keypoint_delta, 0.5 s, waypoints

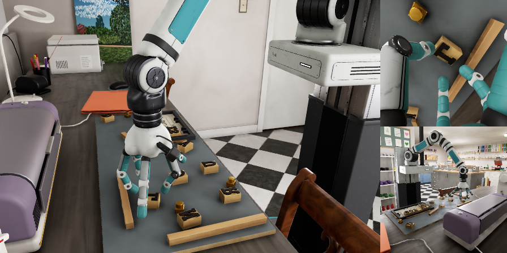R -85 377 583, 0 100 0, -95 0 32, 51, tips 0 -33 147, 113 -36 129, 20 28 147, -20 27 146, -113 -37 129. Base. Camera 436, 0 37 93, 100 -1 0

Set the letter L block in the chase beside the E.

R500518500490500503510500497t500505500i499500500m497495500r503497500l500500500 B500500500
